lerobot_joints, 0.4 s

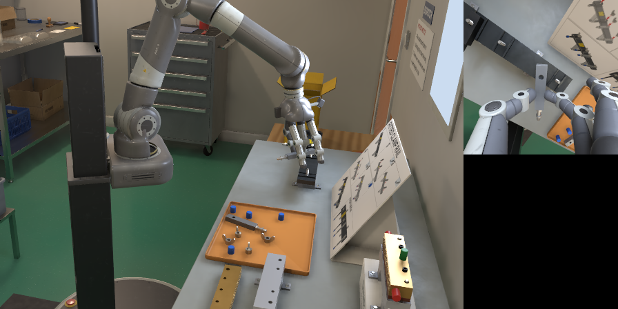R joints -20 14 -48 109 -3 62 38, 533 -200 142, 14 -7 -99, 2 -100 7, 13, tips 0 -21 174, 30 95 176, 0 16 175, -30 99 175. Torso joints 673. Base. Camera -148 -1534 730, 30 87 -38, 95 -31 5
{"j1.pos": -19.7, "j2.pos": 14.0, "j3.pos": -48.2, "j4.pos": 109.4, "j5.pos": -3.0, "j6.pos": 61.5, "j7.pos": 37.6, "grip.pos": 9, "thumb_x.pos": 0.0, "thumb_y.pos": -20.9, "thumb_z.pos": 174.3, "index_x.pos": 30.3, "index_y.pos": 95.0, "index_z.pos": 175.8, "middle_x.pos": 0.0, "middle_y.pos": 15.7, "middle_z.pos": 175.4, "ring_x.pos": -30.3, "ring_y.pos": 98.5, "ring_z.pos": 175.1, "t1.pos": 672.9, "forward.pos": 0.0, "left.pos": 0.0, "turn_left.pos": 0.0}

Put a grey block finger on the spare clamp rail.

{"j1.pos": -21.9, "j2.pos": 20.2, "j3.pos": -48.9, "j4.pos": 101.7, "j5.pos": -2.6, "j6.pos": 73.4, "j7.pos": 51.4, "grip.pos": 0, "thumb_x.pos": 0.0, "thumb_y.pos": 0.6, "thumb_z.pos": 165.1, "index_x.pos": 30.3, "index_y.pos": 94.9, "index_z.pos": 175.9, "middle_x.pos": 0.0, "middle_y.pos": -14.1, "middle_z.pos": 160.7, "ring_x.pos": -30.3, "ring_y.pos": 98.2, "ring_z.pos": 175.3, "t1.pos": 673.0, "forward.pos": 0.1, "left.pos": 0.0, "turn_left.pos": 0.0}
